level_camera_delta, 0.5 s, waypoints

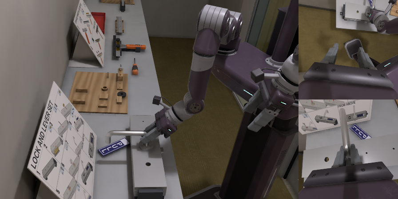R 48 759 875, -70 72 -5, -8 0 100, 18. L 322 498 684, -33 93 14, 3 -14 99, 60. Base. Camera 879, 5 56 83, 100 -8 0

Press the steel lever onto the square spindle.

R500480500500499499482 L501500500499500500500 B500500500
